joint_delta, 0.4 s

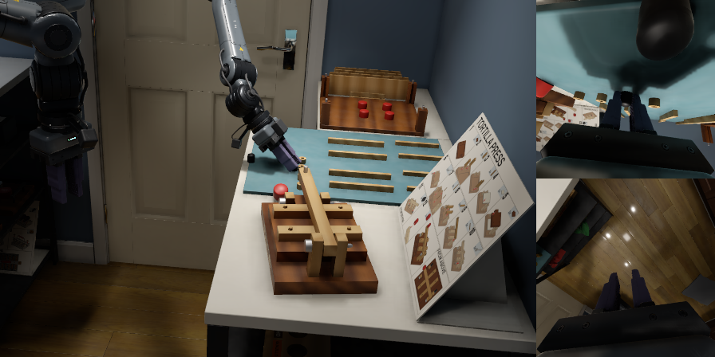R joints 102 63 -117 118 -73 -3 -27, 400 -330 204, 0 0 -100, -17 -99 0, 24. L joints 58 55 -110 93 3 -41 104, 550 337 29, 70 8 -71, -11 99 0, 19. Torso joints 690. Base. Camera 1134 -1112 759, -37 82 -45, 90 43 5

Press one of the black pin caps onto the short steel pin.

R500500500500500500500500 L509515510523483493500481 B500500500
